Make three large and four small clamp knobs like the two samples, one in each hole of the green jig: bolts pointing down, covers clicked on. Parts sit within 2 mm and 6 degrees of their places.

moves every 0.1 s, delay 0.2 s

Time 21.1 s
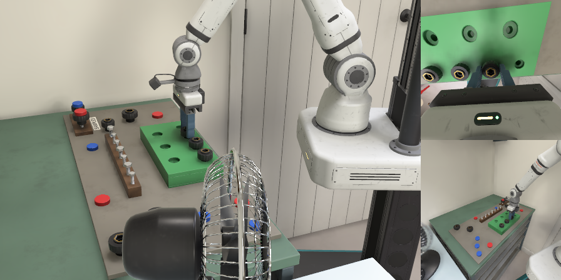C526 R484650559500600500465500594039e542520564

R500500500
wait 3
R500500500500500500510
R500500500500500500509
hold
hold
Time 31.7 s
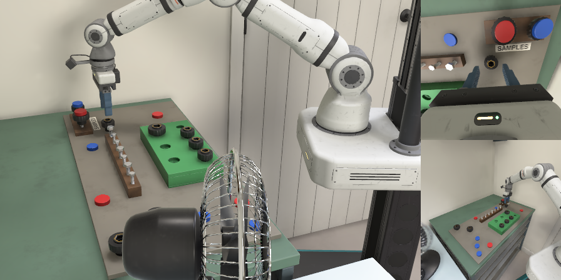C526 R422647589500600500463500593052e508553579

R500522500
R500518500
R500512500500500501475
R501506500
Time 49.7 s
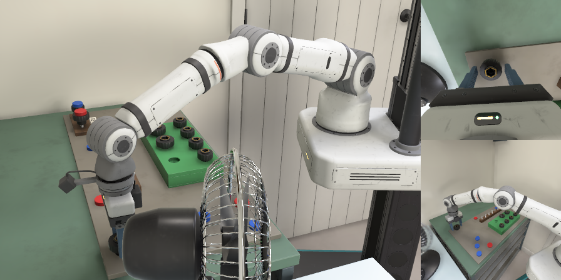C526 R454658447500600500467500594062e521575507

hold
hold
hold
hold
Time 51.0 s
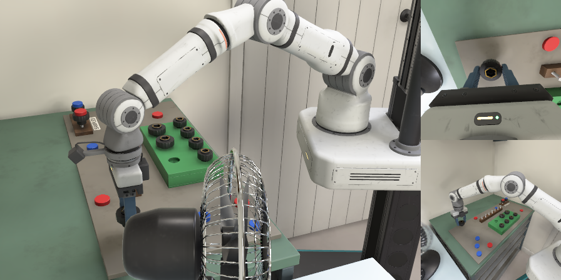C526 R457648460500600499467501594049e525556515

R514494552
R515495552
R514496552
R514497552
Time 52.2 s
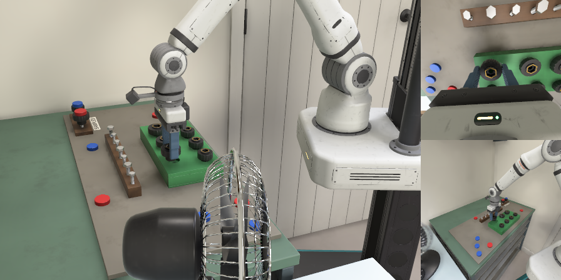C526 R475644521500600500465500594049e540524548

hold
hold
R500500500
hold
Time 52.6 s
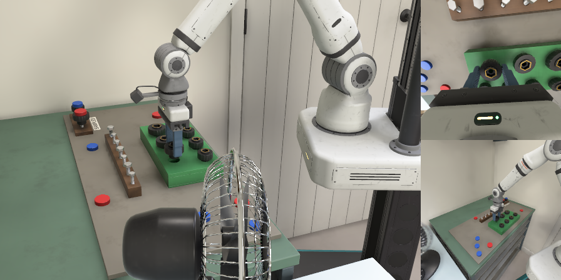C526 R476646525500600500465500594049e540524549

hold
R500502500500499500500
R500504500
R500506500
R500507500
R500508500
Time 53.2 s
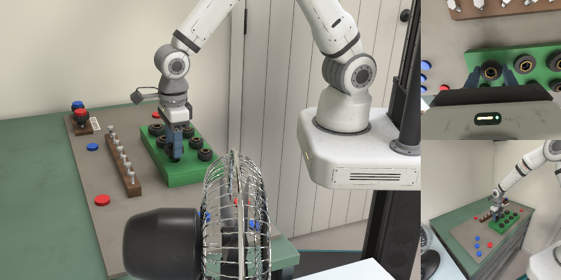C526 R476647525500600500464500593049e539524549

R500507500
R500505500
R500503500
hold
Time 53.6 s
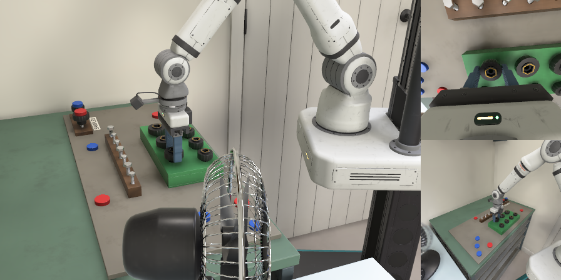C526 R476650525500600500464500593049e538525548

hold
R500501500500500500510
R500501500500500500509
hold
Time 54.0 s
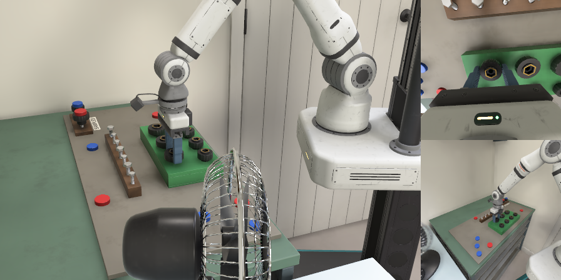C526 R476650525500600500464500593049e537526548

hold
hold
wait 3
R500489500
R498480499500500500471
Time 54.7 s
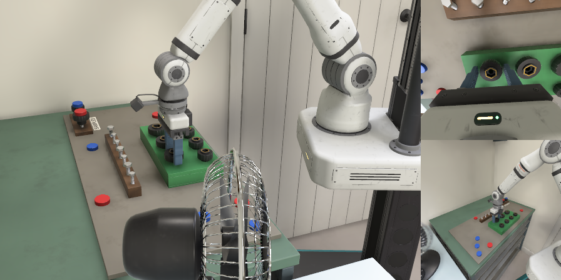C526 R476651525500600500464500593058e537526548

R488475494
R475479488
R460487482
R453495478
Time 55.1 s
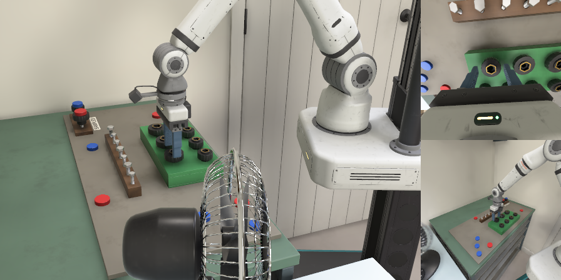C526 R474644524500600500464500593057e539524549

R455502479
R462507482
R474509488499501501500
R485510493
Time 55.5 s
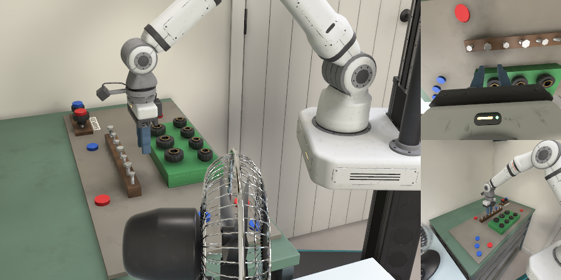C526 R457641516501600501464500593029e530532545

R494506497
R498502499500500500500
hold
hold
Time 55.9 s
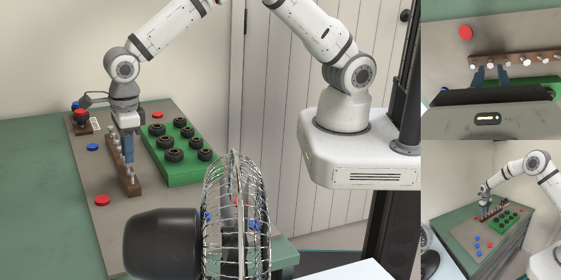C526 R449645513500600500465500594029e524539542

hold
hold
R500504499
R501509499
R501510499
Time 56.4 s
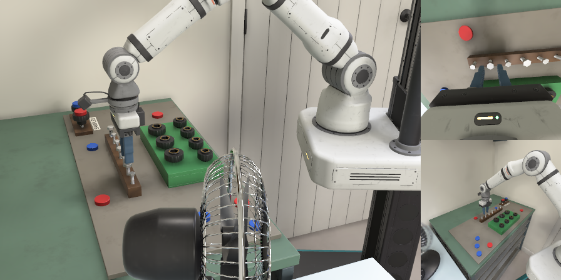C526 R449645513500600500465500594029e523539542

R500507500500500500478
R500504500
R500502500
hold
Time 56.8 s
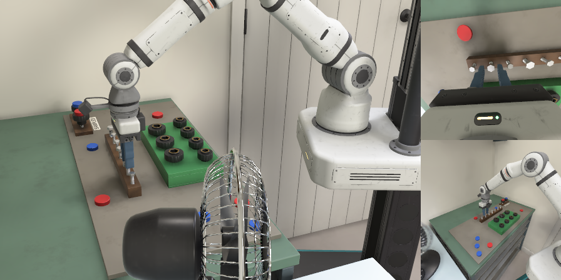C526 R449648513500600500465500594029e522541542

R500500500
hold
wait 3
R500493500
R500486500
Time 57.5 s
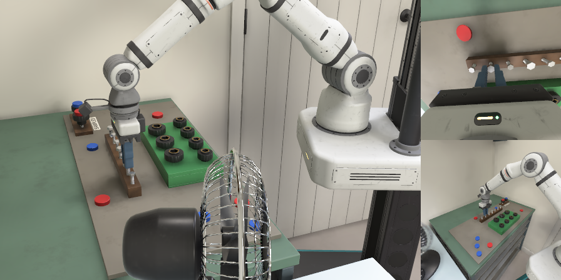C526 R449649513500600500465500594016e522541541

R500478500
R503473501
R513470506
R526470512
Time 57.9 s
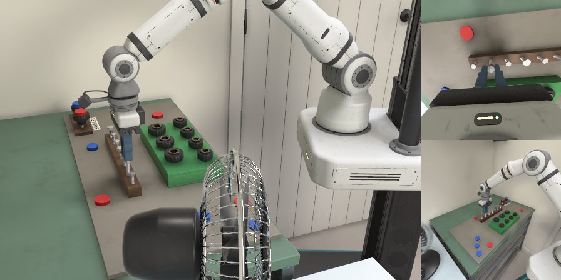C526 R449643513500600500465500594016e524539542

R538474519
R545480522
R545488522
R539495519
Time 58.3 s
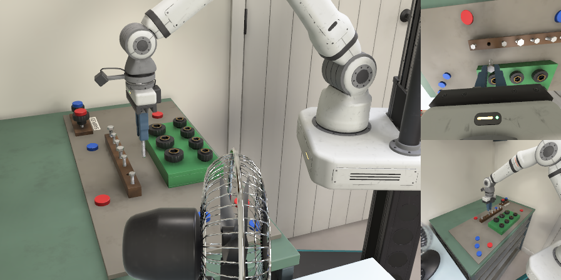C526 R461631518500600500465500594016e534528547

R527502513
R516505508
R508504504
R503501501500499500500
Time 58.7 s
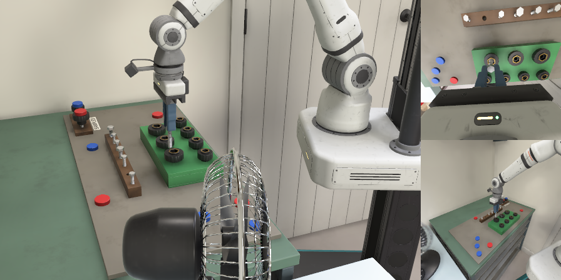C526 R475630525500600500465500594016e546519552

R500500500
hold
hold
hold
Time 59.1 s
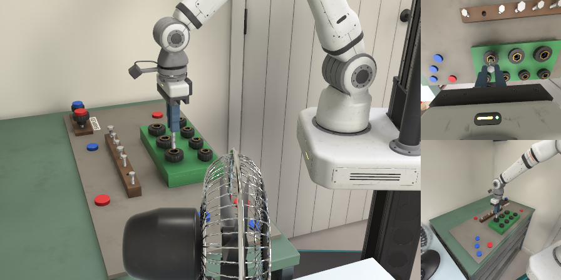C526 R476631525500600500464500593016e547519552

R501502500
R501505500500501500500
R501508500
R500508500
R500508500
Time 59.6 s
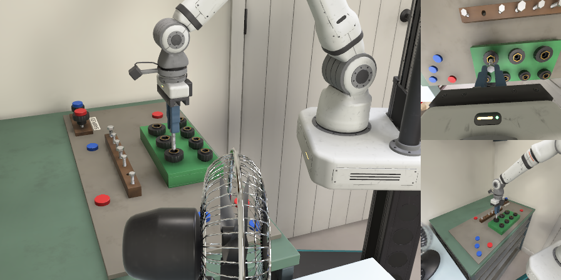C526 R476632525500600500464500593016e547519552

R500509500
R500512500
R500515500
R500517500
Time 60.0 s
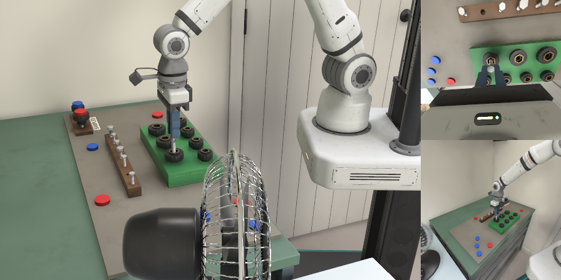C526 R476635525500600500465500594016e545520552

R501517500
R500513500
R500509500
R500506500
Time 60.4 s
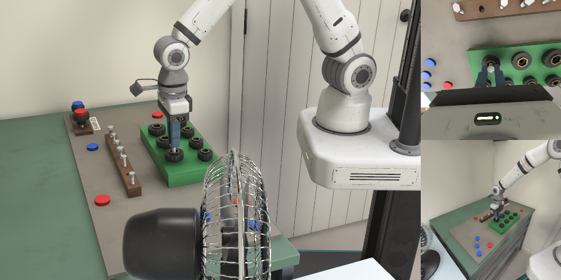C526 R476642525500600500465500594016e542522550

R500504500
R500502500
hold
hold
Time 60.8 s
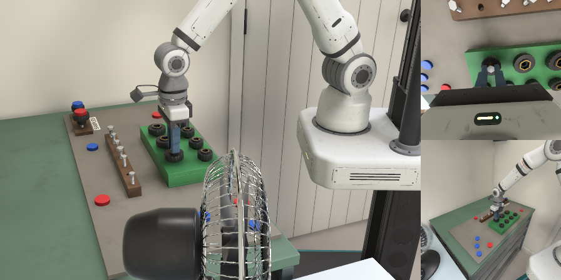C526 R476645525500600500465500594016e540523550

hold
R500500500500500500517
hold
hold
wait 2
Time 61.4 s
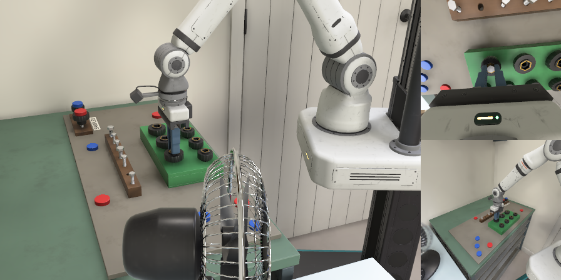C526 R476646525500600500465500594019e540524549

hold
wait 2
R501494500
R499490500500500500492
R492487500
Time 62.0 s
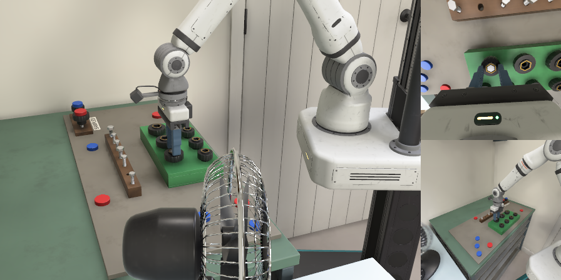C526 R476646525500600500465500594033e540524549

R482489499
R469493498
R458497496
R453501496
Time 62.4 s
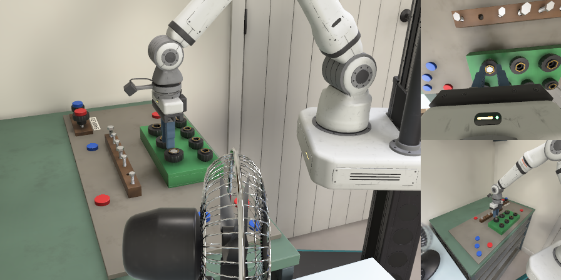C526 R473641525500600500465500594025e540523550

R455504496
R462506497
R470508498
R480509499
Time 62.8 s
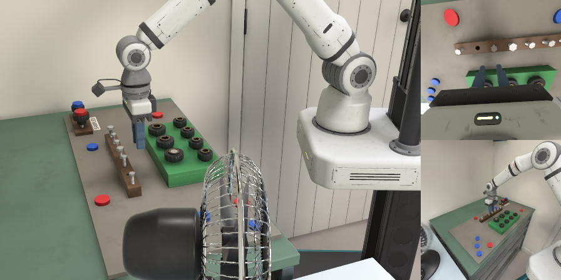C526 R453641524501600500465500594025e529532548

R488508499
R495505499
hold
hold
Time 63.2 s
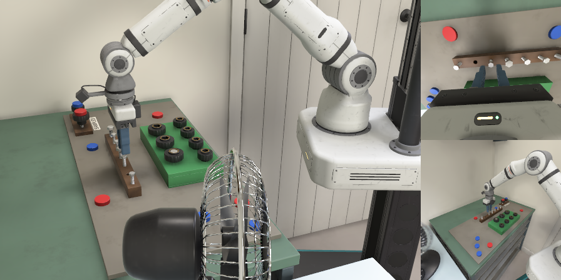C526 R445645523501600500465500594025e522539547

hold
hold
R500504500
R500508501
R500510501
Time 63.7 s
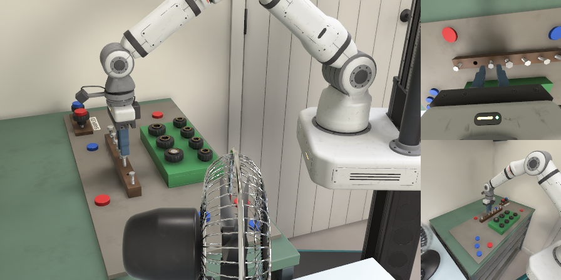C526 R445645523500600500465500594025e521539547

R500507500500500500475
R500504500
hold
hold
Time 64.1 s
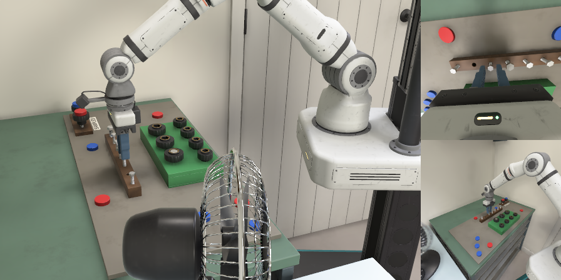C526 R445648523500600500465500594025e520541547

R501500500
hold
hold
hold
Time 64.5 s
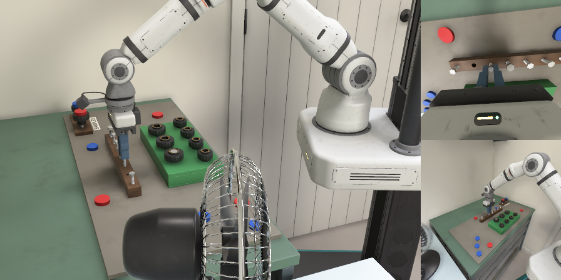C526 R445649523500600500465500594012e520541547

hold
R500494500
R500486500
R500478500
R502474501
R514474506
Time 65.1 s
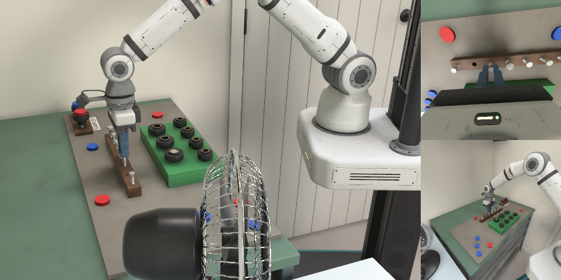C526 R445647523500600500465500594012e521540547

R527477512
R538480517
R544483519
R547486521
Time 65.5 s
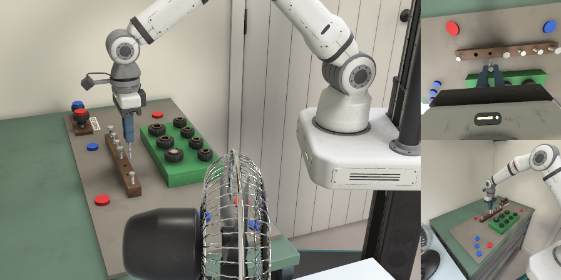C526 R451637525500600500465500594012e528532549

R548488522
R548491521
R546494520
R540497518
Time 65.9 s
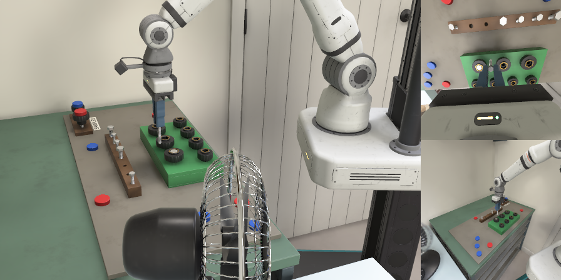C526 R469631534500600500465500594012e544520555

R533501515
R522505510
R513507506
R506505502
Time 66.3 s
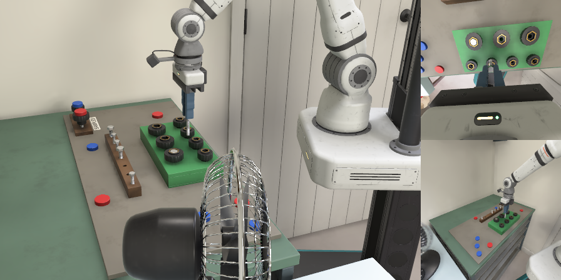C526 R485629540500600500465500594012e557513560

hold
R500500500
hold
hold
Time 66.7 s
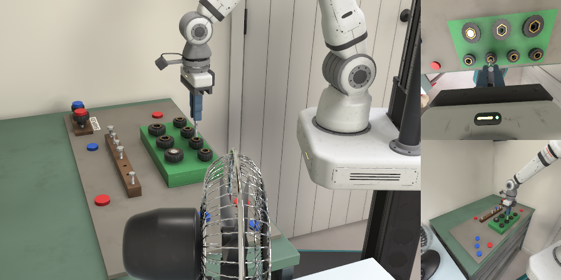C526 R490631542500600500465500594012e558512561

hold
R500502500
R500505500501499501500
R500508500
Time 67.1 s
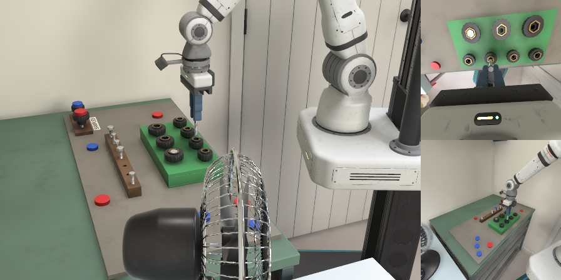C526 R490631543500600500465500594012e558513561

R500508500
R500508500
R500508500
R500512500
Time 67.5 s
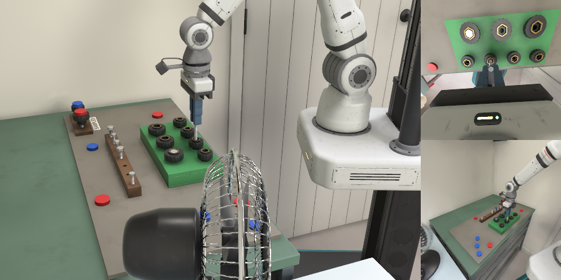C526 R490634543500600501464499593012e557513560

R500515500
R500517500
R500515500
R500513500
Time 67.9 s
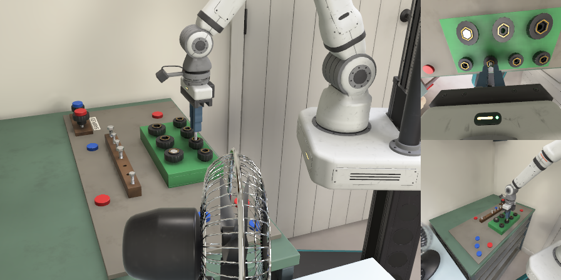C526 R490640543500600501464499593012e554515559

R500509500
R501506500
R501504500
R500503500
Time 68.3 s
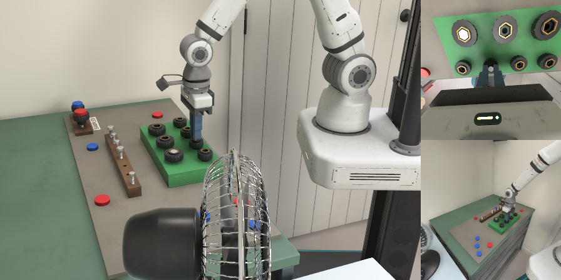C526 R490645543500600501464499593012e550516558

hold
hold
R500500500500500500517
hold
hold
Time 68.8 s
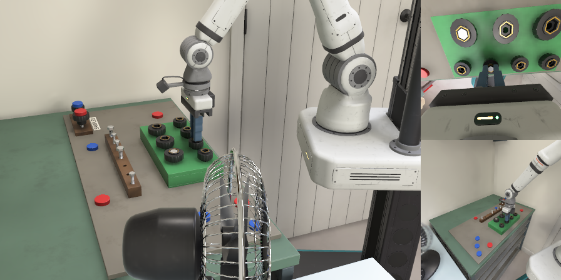C526 R490646543500600501464499593012e549517558

hold
hold
hold
hold
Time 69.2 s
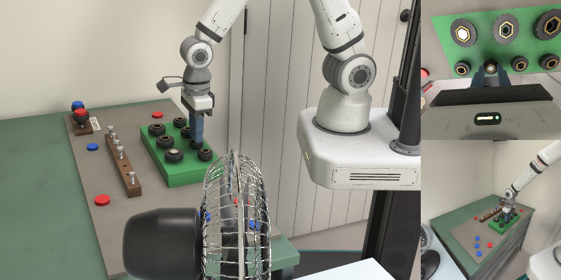C526 R490646543500600501464499593029e549517558

hold
R500495500
R498490499
R489488498
R478489496
R463492493
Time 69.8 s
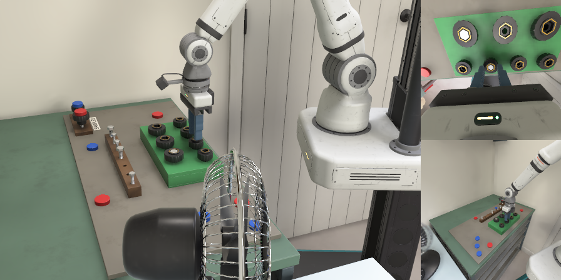C526 R489643542500600501464499593029e550516558

R452495490
R447498489499501500500
R446501490
R447502490
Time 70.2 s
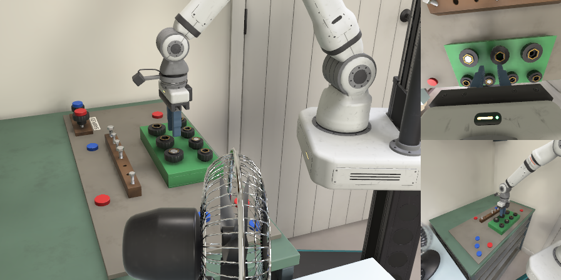C526 R473640539500600501464499593029e543520557

R448504490
R454506491
R463507493
R475507496
